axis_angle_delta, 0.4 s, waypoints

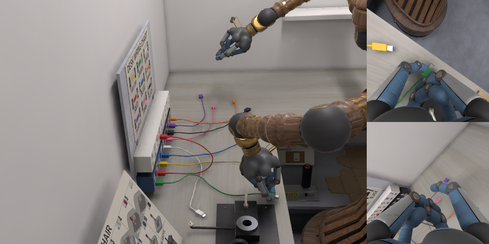R 702 -466 245, 78 5 -63, -63 -4 -78, 0, tips 0 27 137, 22 0 179, 0 -26 93, -23 1 179. L 454 285 28, -37 3 -93, -92 7 37, 0, tips 0 -27 137, 16 0 178, 0 26 94, -14 -1 176. Base. Camera 508 1443 962, 17 -85 -49, -98 -17 -6

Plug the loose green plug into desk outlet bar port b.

right position: 0.0 0.0 0.0; thumb: 0.0 0.8 -1.6; index: 0.0 0.0 -0.1; middle: 0.0 0.1 1.7; ring: -0.1 0.1 0.0
left position: 2.2 -2.3 3.0; rotation: -0.01 0.00 -1.00 14.0; thumb: 0.0 -0.7 -1.5; index: -1.6 -0.1 -0.9; middle: 0.0 -0.1 1.5; ring: 1.5 0.1 -0.9
base: 0.0 0.0 0.0
